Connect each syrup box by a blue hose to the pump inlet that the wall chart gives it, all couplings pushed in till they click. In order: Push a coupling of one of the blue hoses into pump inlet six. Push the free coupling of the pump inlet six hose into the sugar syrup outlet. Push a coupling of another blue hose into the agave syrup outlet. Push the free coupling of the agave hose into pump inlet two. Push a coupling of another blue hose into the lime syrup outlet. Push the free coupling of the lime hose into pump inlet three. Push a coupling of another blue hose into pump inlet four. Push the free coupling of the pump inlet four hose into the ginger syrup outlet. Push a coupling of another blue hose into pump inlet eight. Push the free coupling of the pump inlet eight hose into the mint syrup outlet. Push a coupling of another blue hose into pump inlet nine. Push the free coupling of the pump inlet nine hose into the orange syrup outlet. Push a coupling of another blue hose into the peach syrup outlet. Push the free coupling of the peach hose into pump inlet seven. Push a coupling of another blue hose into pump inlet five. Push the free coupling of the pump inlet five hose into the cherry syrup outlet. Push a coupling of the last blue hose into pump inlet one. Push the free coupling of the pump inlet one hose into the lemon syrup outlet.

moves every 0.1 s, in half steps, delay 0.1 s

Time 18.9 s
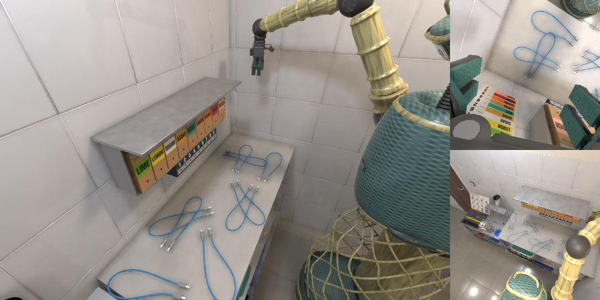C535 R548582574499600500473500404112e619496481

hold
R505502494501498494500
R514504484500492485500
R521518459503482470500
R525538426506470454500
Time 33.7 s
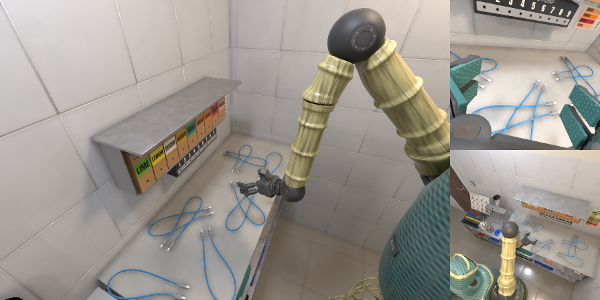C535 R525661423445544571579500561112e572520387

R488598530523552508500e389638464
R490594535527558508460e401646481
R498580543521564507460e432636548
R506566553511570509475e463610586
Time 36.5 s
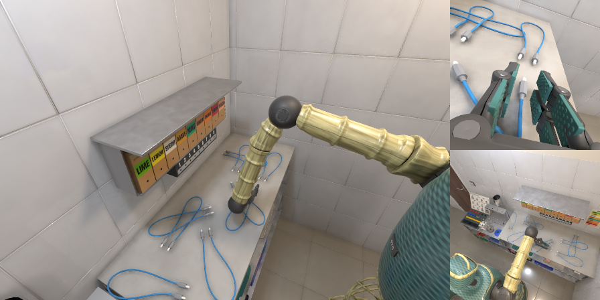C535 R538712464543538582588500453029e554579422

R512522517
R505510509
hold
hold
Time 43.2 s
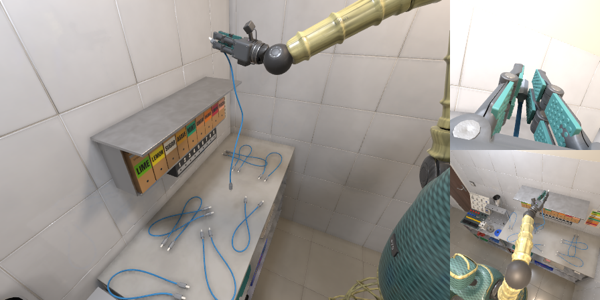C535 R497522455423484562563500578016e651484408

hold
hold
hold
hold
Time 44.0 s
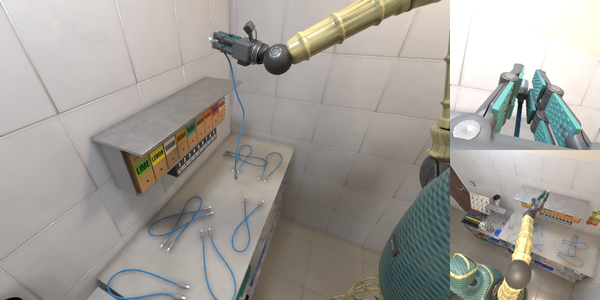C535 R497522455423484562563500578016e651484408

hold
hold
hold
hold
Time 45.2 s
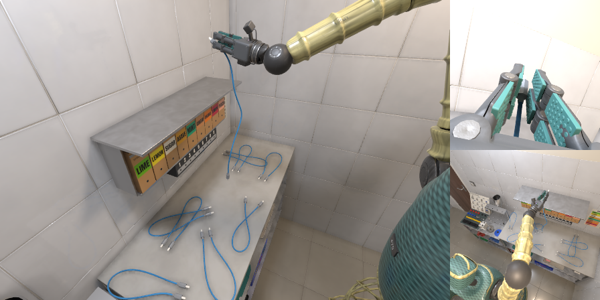C535 R497522455423484562563500578016e651484408

hold
hold
hold
hold
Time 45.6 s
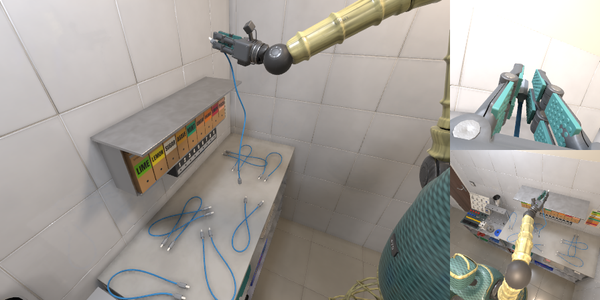C535 R497522455423484562563500578016e651484408

hold
hold
hold
hold
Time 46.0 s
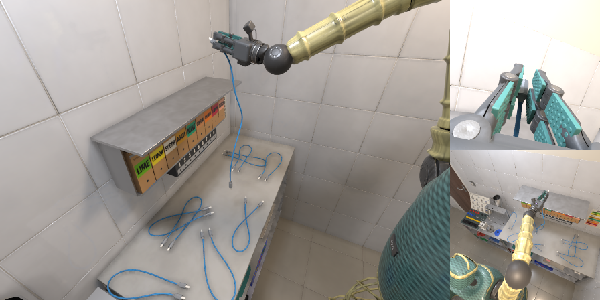C535 R497522455423484562563500578016e651484408

hold
hold
hold
hold
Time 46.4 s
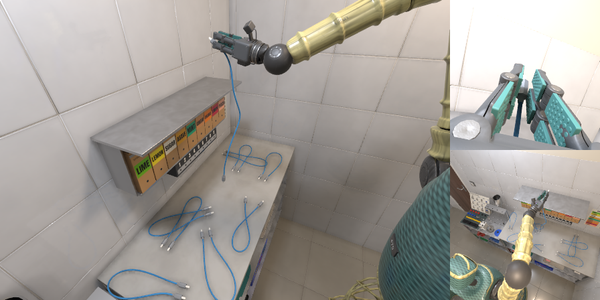C535 R497522455423484562563500578016e651484408

hold
hold
hold
hold
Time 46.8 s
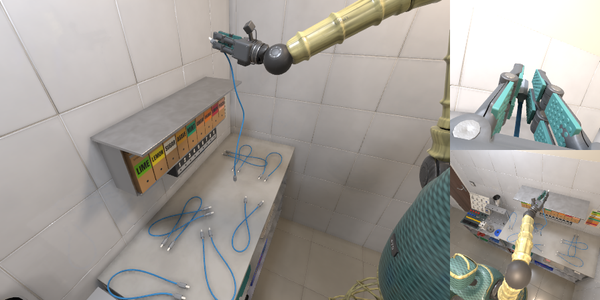C535 R497522455423484562563500578016e651484408

hold
hold
hold
hold
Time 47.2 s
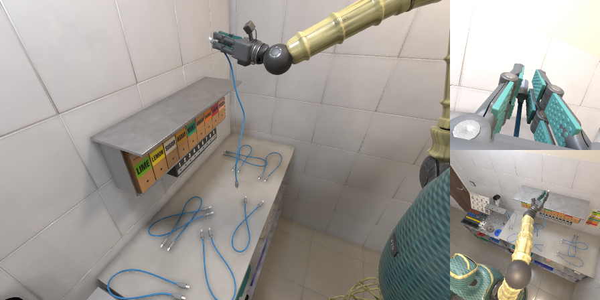C535 R497522455423484562563500578016e651484408

hold
hold
hold
hold
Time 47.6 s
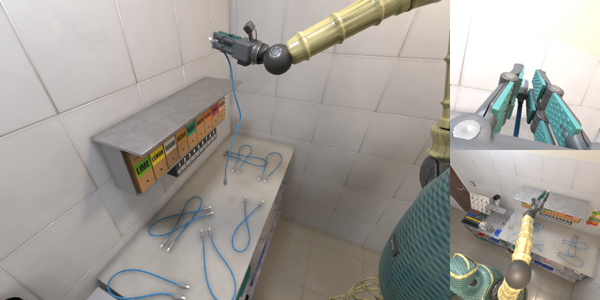C535 R497522455423484562563500578016e651484408

hold
hold
hold
hold
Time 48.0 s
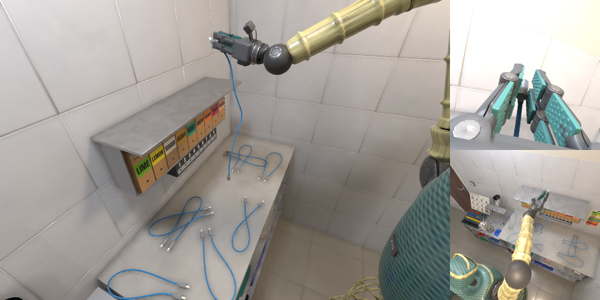C535 R497522455423484562563500578016e651484408

hold
hold
hold
hold
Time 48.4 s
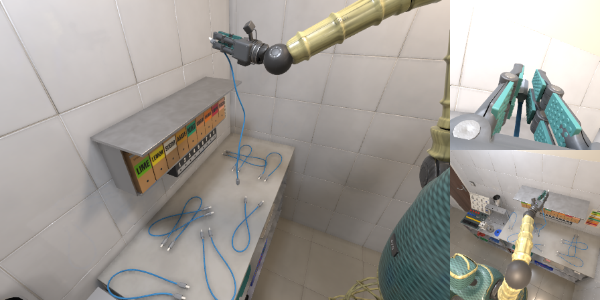C535 R497522455423484562563500578016e651484408

hold
hold
hold
hold
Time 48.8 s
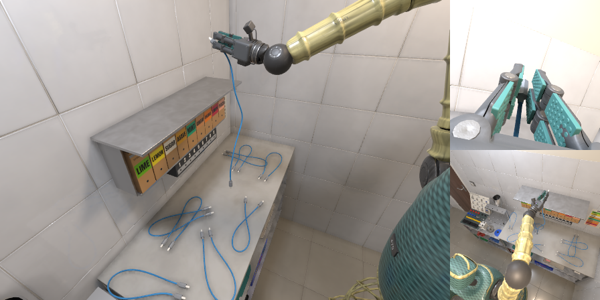C535 R497522455423484562563500578016e651484408

hold
hold
hold
hold
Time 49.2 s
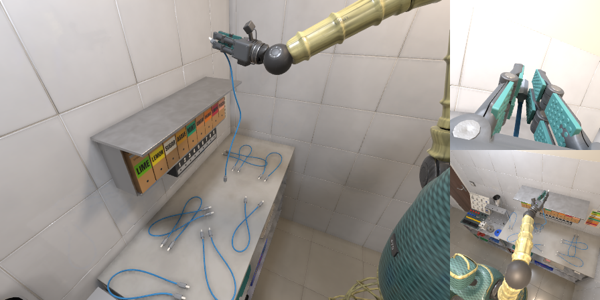C535 R497522455423484562563500578016e651484408

hold
hold
hold
hold
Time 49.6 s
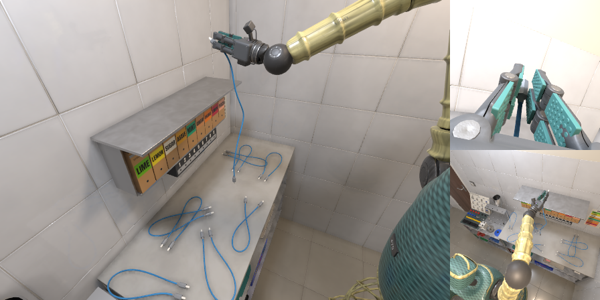C535 R497522455423484562563500578016e651484408

hold
hold
hold
hold
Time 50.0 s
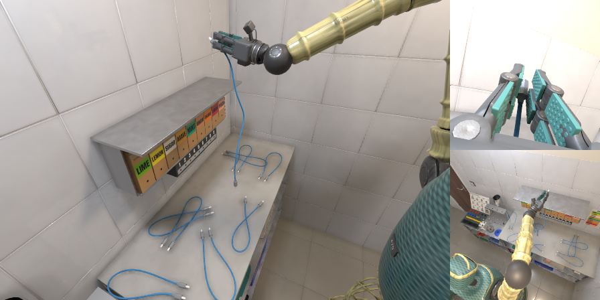C535 R497522455423484562563500578016e651484408

hold
hold
hold
hold
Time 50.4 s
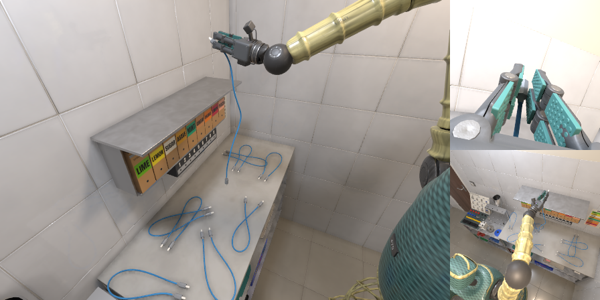C535 R497522455423484562563500578016e651484408

hold
hold
hold
hold
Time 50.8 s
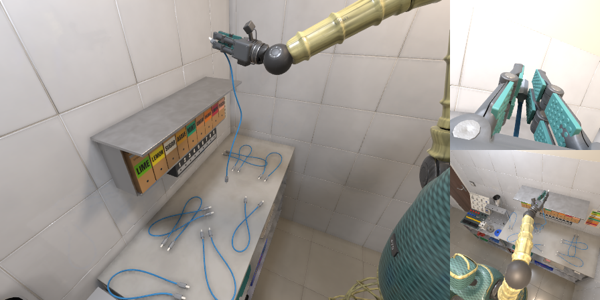C535 R497522455423484562563500578016e651484408

hold
hold
hold
hold
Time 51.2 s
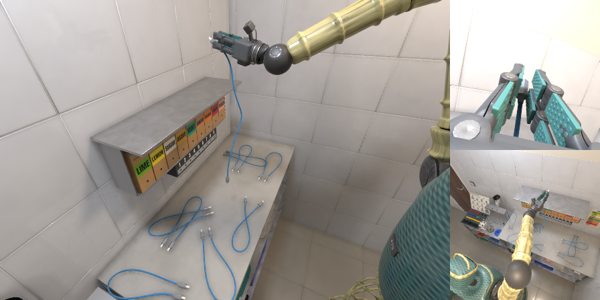C535 R497522455423484562563500578016e651484408

hold
hold
hold
hold
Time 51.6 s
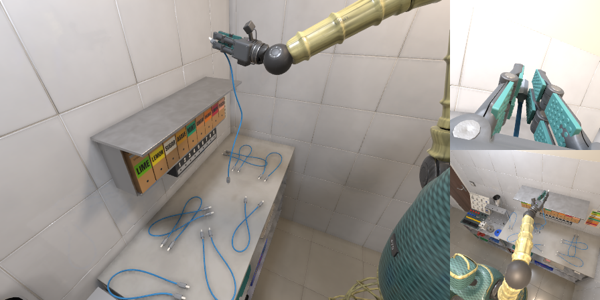C535 R497522455423484562563500578016e651484408

hold
hold
hold
hold
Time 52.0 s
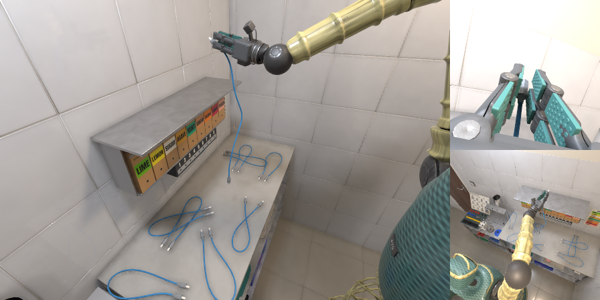C535 R497522455423484562563500578016e651484408

hold
hold
hold
hold
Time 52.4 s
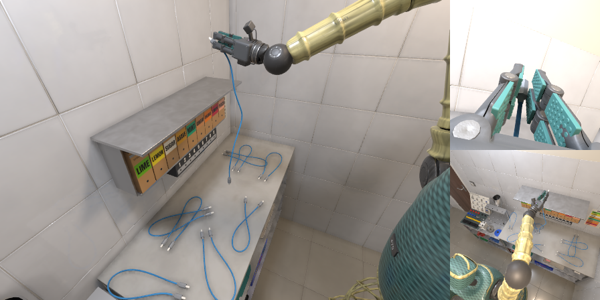C535 R497522455423484562563500578016e651484408

hold
hold
hold
hold
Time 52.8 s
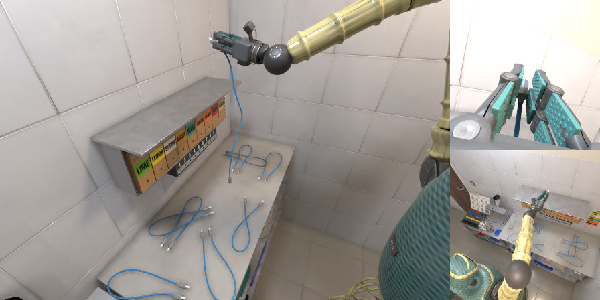C535 R497522455423484562563500578016e651484408

R502506496
R506514496
R511536494
R516562494
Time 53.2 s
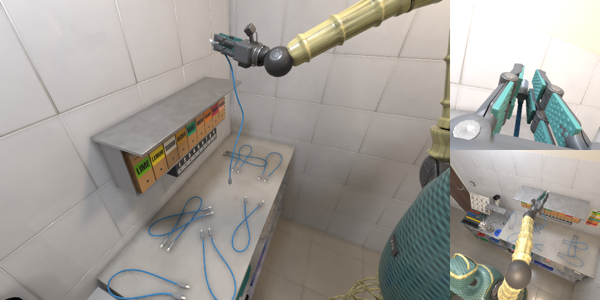C535 R499526454423484562563500578016e651484409

R515592500497492492500e498518543
R513612506497484483500e508524563
R513596510495484482500e510524560
R511564509495488487500e513520548
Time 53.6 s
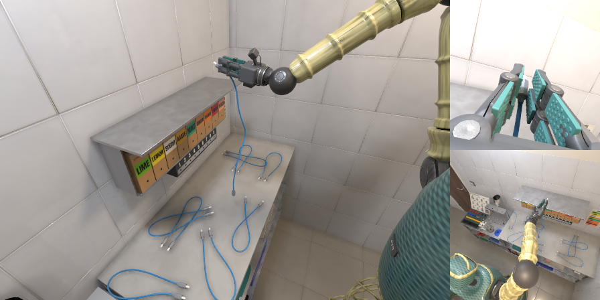C535 R502547455417492556556497583016e651488420

R506550505497488488500e520526558
R504548502497488488500e529548595
R504548506496490489500e536570622
R509554515496488489500e539590635
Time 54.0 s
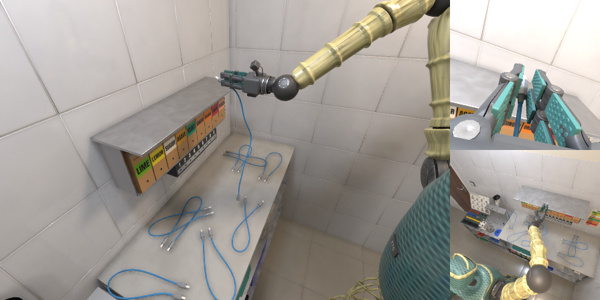C535 R503558456413500550549494587016e657498438

R510558516498488490500e538604637
R509558513497488492500e535608624
R508558510497488492500e531604605
R509566513498488490500e530612597
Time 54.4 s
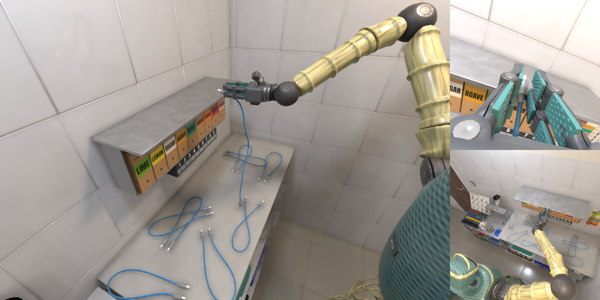C535 R505571460410508542542493591016e664520464

R513578519495488491500e530628597
R515586525493490492500e533638592
R514588526492490494500e529640580
R511590525492492494500e526636567
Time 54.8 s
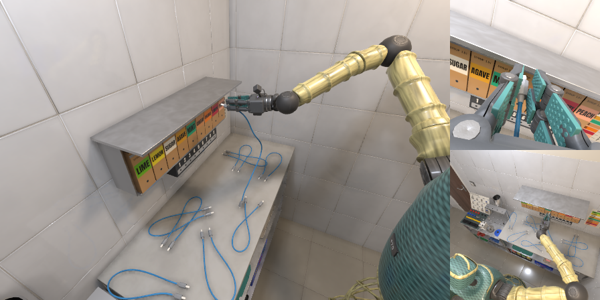C535 R508589465408515535535495594016e670547483

R510588522489494495500e521630554
R510588522489496495500e519612540
R509584524489498495500e515596529
R505582522489500495500e511586523
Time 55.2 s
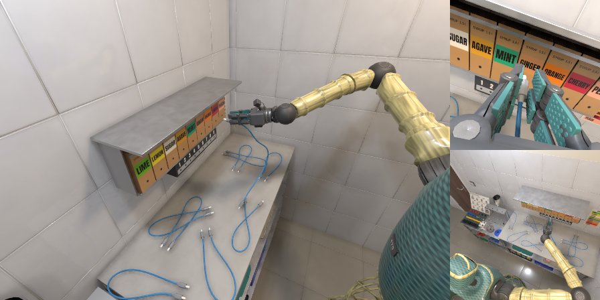C535 R510608470407522531532501595016e674572492

R502582521489502495500e505578518
R498580519492502494500e496576514
R496578518494504493500e492570512
R493574519494504493500e491564509
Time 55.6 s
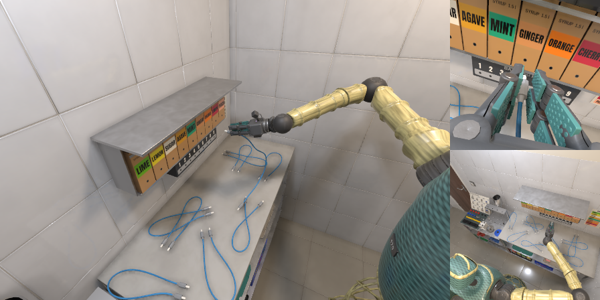C535 R510626475409528531534506594016e674588495

R489568519496504494500e484562506
R485564517498506495500e484560506
R485562517501506494500e479560503
R481558518501506494500e479560503
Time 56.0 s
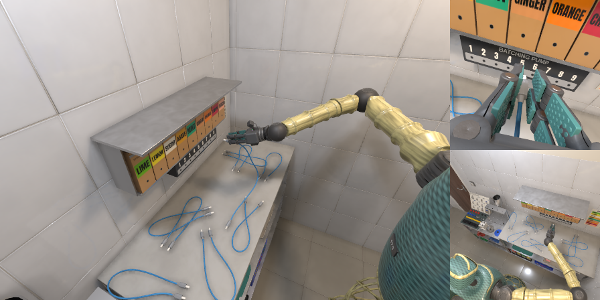C535 R507640480412533534538505592016e670602497

R476552520503506495500
R472548518503506495500
R470544517503506495500
R461546522503506495500e469584495
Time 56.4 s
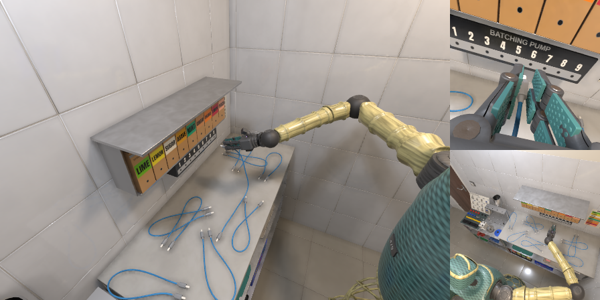C535 R501652485415536539542503591016e663607497

R447548529503504497500e465644486
R432560543503504497500e455660479
R412564557e434634476
R406554560501504498500e425592477
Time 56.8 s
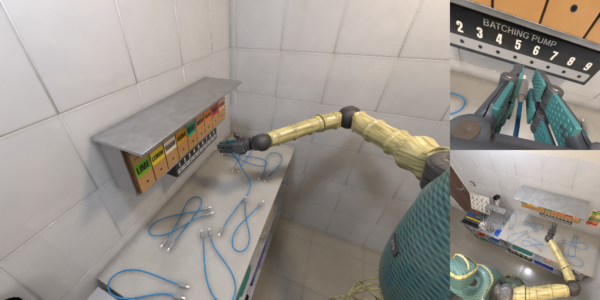C535 R490659490416537540544500590016e654627494

R429534540e444548483
R464504516
R490494502
hold
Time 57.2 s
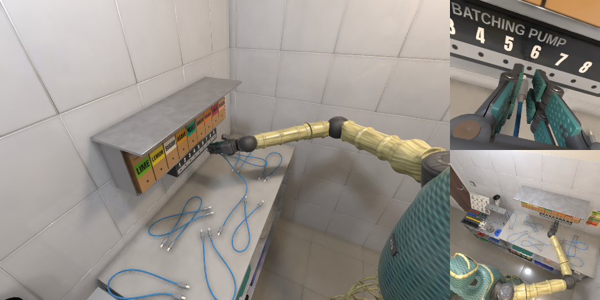C535 R480663497417538541545500589016e646633492

hold
hold
hold
hold
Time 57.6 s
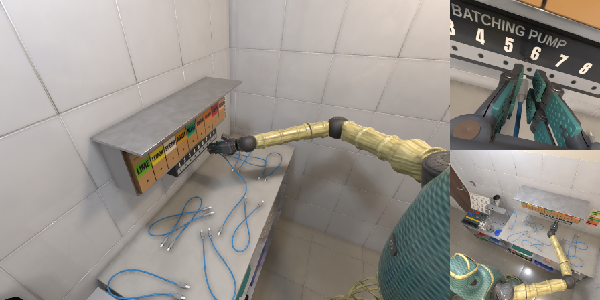C535 R480664497417538541545500590016e646633492

R500496496
R500496496
hold
hold
